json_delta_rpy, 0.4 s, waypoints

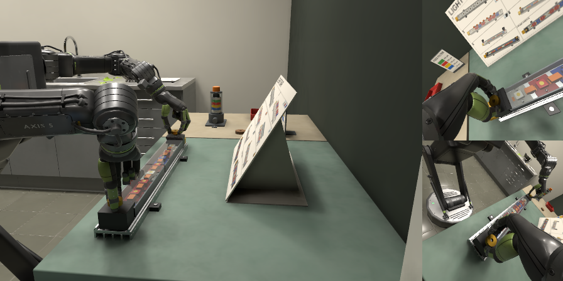R 481 -292 74, 0 -2 -100, -39 92 -1, 26, tips 15 26 124, 24 67 125, 7 68 126, -10 41 66, -21 39 60. L 480 258 75, 0 0 -100, -100 -9 0, 20, tips 15 -28 124, 24 -61 125, 6 -64 125, -10 -43 56, -22 -42 51. Base. Camera 743 -874 368, -12 95 -28, 99 12 0

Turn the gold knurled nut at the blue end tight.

{"right": {"position": {"x": -0.1, "y": 0.7, "z": 0.0}, "rotation": {"roll": 0.3, "pitch": -0.6, "yaw": -42.8}, "grip": 0.09, "thumb": {"thumb_x": 0.3, "thumb_y": 7.7, "thumb_z": -1.8}, "index": {"index_x": -0.1, "index_y": -4.9, "index_z": -1.2}, "middle": {"middle_x": -0.8, "middle_y": -4.8, "middle_z": -1.8}, "ring": {"ring_x": 0.0, "ring_y": 0.0, "ring_z": -2.0}, "little": {"little_x": 0.1, "little_y": 0.0, "little_z": -1.0}}, "left": {"position": {"x": -2.0, "y": -0.2, "z": -2.0}, "rotation": {"roll": -0.2, "pitch": 0.2, "yaw": -39.2}, "grip": 0.06, "thumb": {"thumb_x": 1.0, "thumb_y": -19.3, "thumb_z": -6.0}, "index": {"index_x": -2.5, "index_y": 10.7, "index_z": -3.7}, "middle": {"middle_x": 0.2, "middle_y": 8.6, "middle_z": -3.8}, "ring": {"ring_x": 0.6, "ring_y": 1.3, "ring_z": 0.1}, "little": {"little_x": 0.4, "little_y": 0.0, "little_z": -0.1}}, "base": {"forward": 0.2, "left": -0.1, "turn_left": 0.0}}
